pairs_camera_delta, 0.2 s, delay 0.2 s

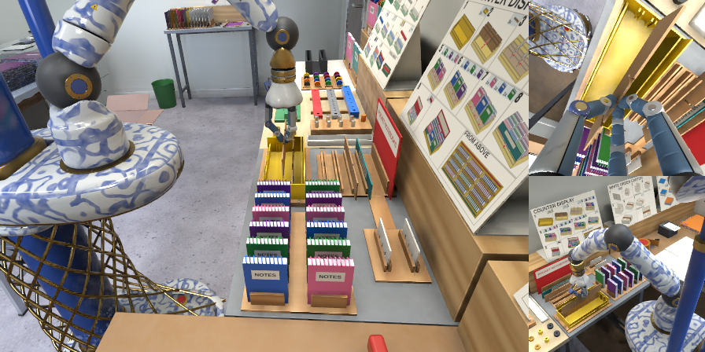R 55 -103 867, 6 86 51, 99 0 -11, 0, tips 0 -8 146, 6 5 145, -5 5 146. Base. Camera 507, -6 -83 -55

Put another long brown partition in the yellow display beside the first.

position x=-2 y=+9 z=+7 rotation rx=-0.3 ry=-0.3 rz=+0.5 grip=+28 thumb thumb_x=+0 thumb_y=+25 thumb_z=-17 index index_x=-27 index_y=-17 index_z=-23 middle middle_x=+26 middle_y=-17 middle_z=-24 | base forward=+0 left=+0 turn_left=+0.0
